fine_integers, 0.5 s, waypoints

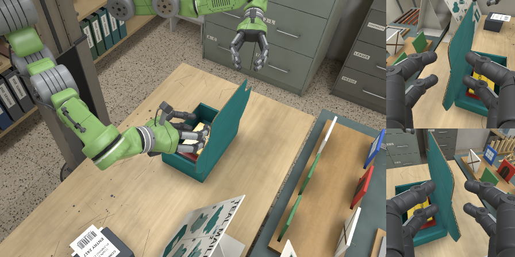R 639 -160 297, 34 85 -41, 94 -33 10, 37, tips 18 -26 146, 18 26 147, -18 26 147, -18 -25 146. L 641 141 298, 34 -85 -41, -94 -32 -11, 36, tips 19 26 147, 18 -26 147, -18 -26 147, -18 26 147. Base. Camera 900 -616 934, -32 55 -77, 85 52 1
63942,-16034,29739,-17943,-13633,-12517,3651,1823,-2649,14631,1842,2601,14666,-1842,2594,14677,-1842,-2548,14642,64084,14133,29782,17816,-13719,12562,3596,1861,2630,14666,1842,-2565,14675,-1842,-2570,14674,-1842,2557,14674,0,0,0

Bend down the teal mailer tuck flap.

64658,-13596,28606,-17944,-13638,-12512,2768,1823,-2249,14631,1842,2101,14666,-1842,2094,14677,-1842,-2048,14642,64751,11615,28634,17813,-13727,12564,2616,1861,2131,14666,1842,-2066,14675,-1842,-2072,14672,-1842,2058,14674,44,9,0
